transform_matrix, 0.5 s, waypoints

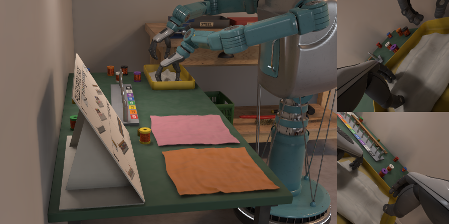R 571 -263 95, -1 0 -100, 99 14 -1, 31, tips 15 24 124, 21 69 125, 4 70 125. L 563 -87 20, -2 0 -100, -99 11 2, 48, tips 15 -15 124, 21 -78 125, 4 -78 125. Base. Camera 894 1704 535, -17 -92 -34, -98 17 3
right matrix: -0.136 0.991 -0.006 0.571 0.991 0.136 -0.004 -0.263 -0.003 -0.007 -1.000 0.095; gripper: 0.031; thumb: 0.015 0.024 0.124; index: 0.021 0.069 0.125; middle: 0.004 0.070 0.125
left matrix: -0.112 -0.994 -0.017 0.563 -0.994 0.112 0.000 -0.087 0.002 0.017 -1.000 0.020; gripper: 0.048; thumb: 0.015 -0.015 0.124; index: 0.021 -0.078 0.125; middle: 0.004 -0.078 0.125
base: 0.000 0.000 0.000

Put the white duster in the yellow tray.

right matrix: -0.136 0.991 -0.006 0.571 0.991 0.136 -0.004 -0.263 -0.003 -0.007 -1.000 0.094; index: 0.021 0.070 0.125
left matrix: -0.112 -0.993 -0.026 0.565 -0.994 0.112 0.003 -0.087 0.000 0.026 -1.000 0.015; gripper: 0.075; thumb: 0.015 -0.005 0.124; index: 0.021 -0.094 0.124; middle: 0.004 -0.096 0.124
